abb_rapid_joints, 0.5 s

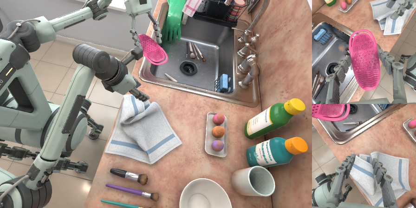R joints 99 14 -62 87 -98 95 29, 589 80 101, 37 33 -87, 68 -74 0, 50. L joints 77 60 -31 98 97 -99 -8, 569 295 118, 46 -45 -77, -71 -71 0, 77. Torso joints 229. Camera 655 -224 591, 0 48 -88, 97 21 11
T_ROB_R: MoveAbsJ [99.2,13.9,-61.9,86.6,-98.2,95.2,29.5], vmax, fine, tool0;
T_ROB_R: g_MoveTo 50.3;
T_ROB_L: MoveAbsJ [77.3,60.4,-30.6,97.8,96.6,-99.0,-7.5], vmax, fine, tool0;
T_ROB_L: g_MoveTo 77.4;
Set_torso [229.3];

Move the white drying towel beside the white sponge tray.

T_ROB_R: MoveAbsJ [95.5,14.3,-61.1,75.0,-95.1,90.7,4.0], vmax, fine, tool0;
T_ROB_L: g_MoveTo 67.6;
